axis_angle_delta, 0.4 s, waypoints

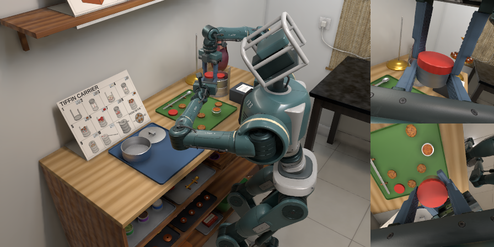R 368 -301 279, -1 0 -100, -91 41 1, 53. L 369 -307 249, 0 -100 1, -100 0 1, 49. Base. Camera -2 1194 1050, 26 -78 -57, -95 -30 -3

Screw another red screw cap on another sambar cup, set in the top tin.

right position: 0.1 -0.1 0.1; rotation: -0.17 -0.25 -0.95 1.4; gripper: 4.3
left position: 0.0 0.0 0.0; rotation: 0.04 -0.04 1.00 1.2; gripper: 6.8
base: 0.0 0.0 0.0
